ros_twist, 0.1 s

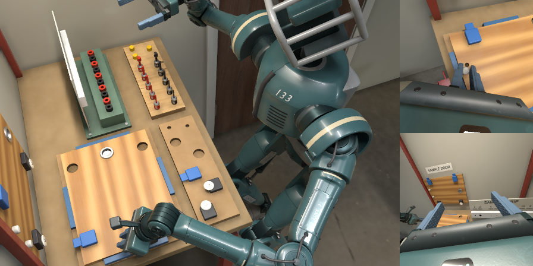R 416 -305 386, 98 21 -7, 21 -98 5, 110. L 621 185 60, 51 -29 -81, -49 -87 0, 16. Base. Camera 576 644 1079, -21 -56 -80, -93 36 0

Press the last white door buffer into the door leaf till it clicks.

right_twist: {linear: {x: 0.000, y: 0.000, z: 0.000}, angular: {x: 0.00, y: 0.00, z: 0.00}}
right_gripper: {position: 0.110}
left_twist: {linear: {x: 0.042, y: -0.034, z: -0.030}, angular: {x: 0.00, y: 0.00, z: 0.00}}
left_gripper: {position: 0.000}
cmd_vel: {linear: {x: 0.000, y: 0.000}, angular: {z: 0.00}}
